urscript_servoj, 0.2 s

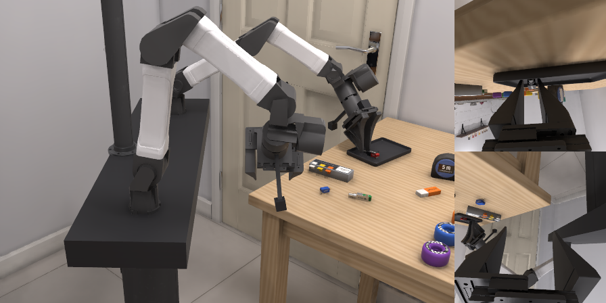R joints -6 8 120 57 41 -98, 343 -229 100, 2 76 -65, -100 1 -2, 74. L joints 10 59 62 22 55 -36, 634 120 17, 39 -65 -66, 85 53 -2, 22. Camera 261 -1285 649, -2 91 -42, 100 2 0
servoj([-0.1034, 0.1375, 2.0928, 0.9943, 0.7153, -1.7064]) # right
rq_move(2) # right
servoj([0.1777, 1.0305, 1.0791, 0.3861, 0.9676, -0.6252]) # left
rq_move(179) # left

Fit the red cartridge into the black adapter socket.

servoj([0.1775, 1.0100, 1.0831, 0.4121, 0.9676, -0.6253]) # left
